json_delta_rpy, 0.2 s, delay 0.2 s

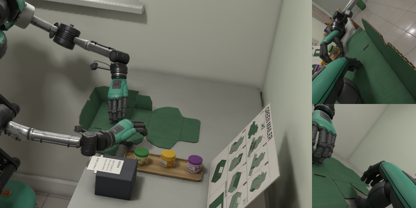R 680 -168 31, 47 58 -67, 43 51 74, 37, tips 15 22 124, 21 74 125, 4 75 125, -12 75 122, -28 77 109. L 582 11 13, 18 0 -98, 0 100 -1, 96, tips 12 13 121, 20 -109 122, 4 -110 122, -12 -112 119, -28 -110 98. Base. Camera 842 -1755 975, -6 89 -45, 99 12 11

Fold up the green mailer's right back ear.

{"right": {"position": {"x": 0.0, "y": 1.9, "z": -0.4}, "grip": 0.43}, "base": {"forward": -0.1, "left": -0.1, "turn_left": 0.0}}
